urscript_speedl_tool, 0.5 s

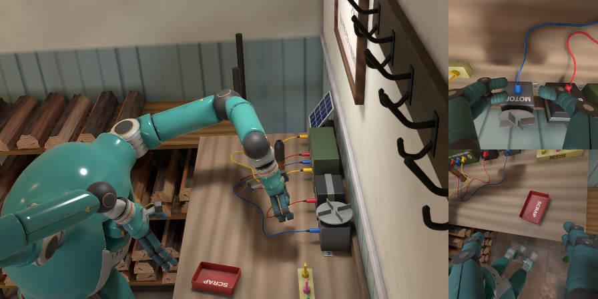R -224 968 1162, 50 81 30, 15 26 -95, 126, tips 0 -75 146, 12 74 147, -12 74 147. L 98 1041 1335, 33 94 -2, 8 -1 100, 44, tips 0 31 130, 12 -30 131, -12 -30 131. Base. Camera 1141, -4 52 85, 100 8 0

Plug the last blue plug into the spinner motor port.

speedl(in_tool([0.000, 0.000, 0.000, 0.00, 0.00, 0.00]), a=5) # right
rq_move(0) # right
set_thumb([0.000, 0.000, 0.000]) # right
set_index([0.000, 0.000, 0.000]) # right
set_middle([0.000, 0.000, 0.000]) # right
speedl(in_tool([0.087, 0.031, -0.110, -0.08, -0.40, -0.13]), a=5) # left
rq_move(166) # left
set_thumb([0.000, 0.000, 0.000]) # left
set_index([0.000, 0.000, 0.000]) # left
set_middle([0.000, 0.000, 0.000]) # left
set_base([0.000, 0.000, 0.000])
